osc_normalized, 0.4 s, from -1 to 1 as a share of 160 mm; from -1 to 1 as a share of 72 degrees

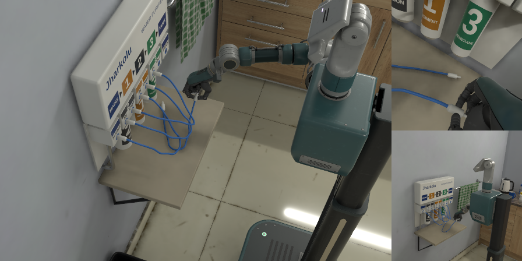R 500 -261 47, -3 22 -97, 100 10 -1, 1, tips 18 34 106, 18 57 107, 7 44 64, -10 41 57, -22 41 52. Camera 102 869 1436, 20 -57 -80, -94 -34 1

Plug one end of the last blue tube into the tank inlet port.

[-0.215, -0.039, 0.488, 0.040, 0.051, -0.194, 0.99, 0.007, 0.036, -0.020, 0.005, -0.034, -0.021, 0.000, 0.000, 0.000, -0.002, 0.008, -0.004, -0.002, 0.006, -0.005]
